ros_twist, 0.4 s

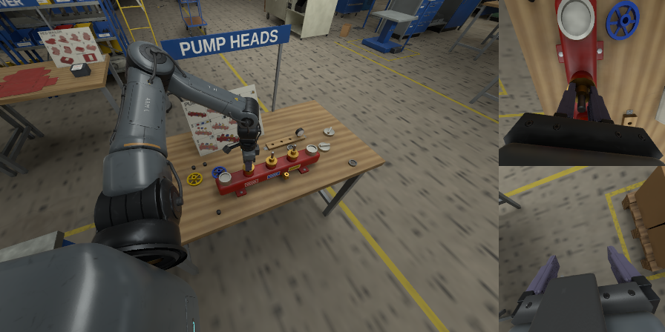R 348 -219 848, 48 0 -88, 0 -100 0, 94. L 307 565 959, 0 0 -100, 13 99 0, 25. Base. Head 75 52. Camera 180 73 1593, 16 60 -78, 96 -26 0

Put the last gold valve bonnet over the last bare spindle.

right_twist: {linear: {x: 0.000, y: 0.000, z: 0.000}, angular: {x: 0.00, y: 0.00, z: 0.00}}
right_gripper: {position: 0.094}
left_twist: {linear: {x: 0.001, y: -0.001, z: -0.003}, angular: {x: 0.00, y: 0.00, z: -0.24}}
left_gripper: {position: 0.014}
cmd_vel: {linear: {x: 0.000, y: 0.000}, angular: {z: 0.000}}
head: {pan: 0.00, tilt: 0.00}
